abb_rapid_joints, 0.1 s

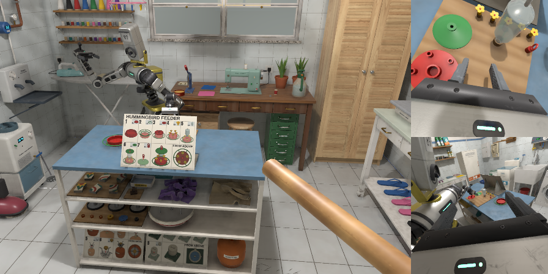R joints 60 26 3 98 -53 97 -25, 367 -153 446, -22 97 -7, 97 23 6, 110. L joints -42 7 83 134 -134 79 8, 92 590 80, 37 56 -75, 84 -55 0, 48. Torso joints 364. Base. Camera 952 2350 880, -50 -76 -42, -84 55 0
T_ROB_R: MoveAbsJ [59.6,25.8,2.8,98.4,-53.5,97.3,-25.1], vmax, fine, tool0;
T_ROB_R: g_MoveTo 110.0;
T_ROB_L: MoveAbsJ [-42.3,7.0,82.9,133.6,-134.4,79.5,8.5], vmax, fine, tool0;
T_ROB_L: g_MoveTo 48.2;
Set_torso [364.4];
Set_base [0.0,0.0,0.0];

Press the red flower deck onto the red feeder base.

T_ROB_L: MoveAbsJ [-43.9,2.3,88.1,131.4,-133.3,77.3,7.4], vmax, fine, tool0;
